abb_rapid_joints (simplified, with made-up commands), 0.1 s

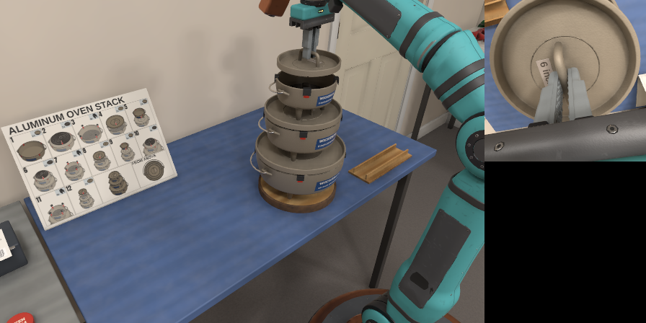R joints 32 -11 81 0 110 -7, 430 -229 435, 0 0 -100, 43 90 -1, 8. Camera 154 708 762, 37 -74 -57, -90 -44 -1
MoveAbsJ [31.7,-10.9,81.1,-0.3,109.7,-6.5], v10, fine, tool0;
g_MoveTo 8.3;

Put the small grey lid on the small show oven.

MoveAbsJ [31.3,-11.1,81.5,0.0,109.5,-6.0], v40, fine, tool0;
g_MoveTo 0.0;
